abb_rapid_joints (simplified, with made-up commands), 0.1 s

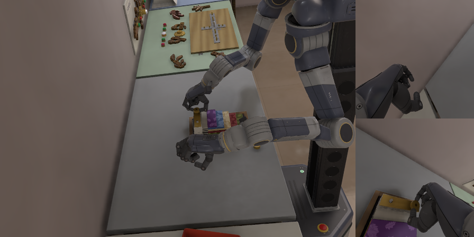R joints -2 24 -53 94 -16 -97 70, 440 4 62, 0 1 -100, 95 -31 -1, 12, tips 17 28 106, 17 65 108, 7 45 62, -10 43 56, -22 41 51. L joints -74 -33 110 104 70 -54 -52, 468 438 192, 53 10 -84, -82 29 -49, 18, tips 17 -24 107, 17 -70 108, 6 -44 74, -10 -40 66, -21 -39 60. Torso joints 620. Base. Camera 390 1211 944, 9 -80 -60, -99 -1 -14
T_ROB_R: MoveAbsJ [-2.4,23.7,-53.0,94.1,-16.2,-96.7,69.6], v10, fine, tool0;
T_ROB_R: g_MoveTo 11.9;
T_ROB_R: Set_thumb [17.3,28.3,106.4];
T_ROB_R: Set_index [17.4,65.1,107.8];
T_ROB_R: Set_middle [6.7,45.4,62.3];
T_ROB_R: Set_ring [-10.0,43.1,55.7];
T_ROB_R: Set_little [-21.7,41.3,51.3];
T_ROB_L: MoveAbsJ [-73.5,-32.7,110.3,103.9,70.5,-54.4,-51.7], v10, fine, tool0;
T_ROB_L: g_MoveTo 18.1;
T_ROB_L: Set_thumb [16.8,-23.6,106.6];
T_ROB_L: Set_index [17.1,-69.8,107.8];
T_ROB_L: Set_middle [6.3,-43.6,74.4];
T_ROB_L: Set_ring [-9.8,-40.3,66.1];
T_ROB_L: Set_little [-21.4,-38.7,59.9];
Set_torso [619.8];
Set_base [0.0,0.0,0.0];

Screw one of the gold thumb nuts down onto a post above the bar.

T_ROB_R: MoveAbsJ [-13.6,29.5,-46.7,85.1,-17.0,-108.7,89.8], v500, fine, tool0;
T_ROB_R: g_MoveTo 0.0;
T_ROB_R: Set_thumb [18.3,34.3,103.4];
T_ROB_R: Set_index [18.4,58.1,104.9];
T_ROB_R: Set_middle [6.7,45.5,62.2];
T_ROB_R: Set_ring [-10.1,43.5,55.5];
T_ROB_R: Set_little [-21.3,41.3,51.3];
T_ROB_L: g_MoveTo 18.5;
T_ROB_L: Set_thumb [16.9,-23.7,106.8];
T_ROB_L: Set_index [16.9,-69.4,107.0];
T_ROB_L: Set_middle [6.3,-43.8,73.8];
T_ROB_L: Set_ring [-9.9,-40.2,65.7];
T_ROB_L: Set_little [-21.0,-38.8,59.5];
Set_base [-0.1,0.1,0.0];
